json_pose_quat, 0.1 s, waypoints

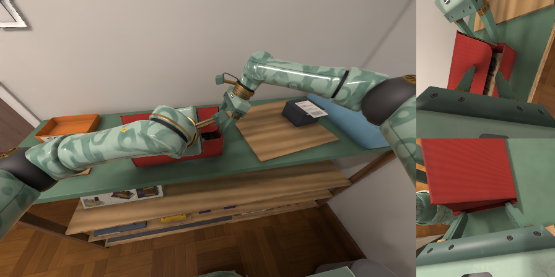R 587 -133 103, 0 46 -89, 100 1 0, 84. L 507 -41 145, 69 -31 -66, -69 -2 -72, 46. Base. Head -10 46. Camera 180 -13 449, 69 -12 -72, -17 -99 0
{"right": {"position": [0.587, -0.133, 0.103], "rotation": [0.168, -0.682, -0.691, -0.170], "gripper": 0.084}, "left": {"position": [0.507, -0.041, 0.145], "rotation": [0.169, -0.605, 0.680, -0.378], "gripper": 0.046}, "base": [0.000, 0.000, 0.000], "head": [-0.168, 0.801]}

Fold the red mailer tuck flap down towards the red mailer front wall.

{"right": {"position": [0.587, -0.133, 0.097], "rotation": [0.166, -0.683, -0.691, -0.165], "gripper": 0.085}, "left": {"position": [0.502, -0.043, 0.131], "rotation": [0.125, -0.628, 0.691, -0.336]}, "head": [-0.161, 0.801]}
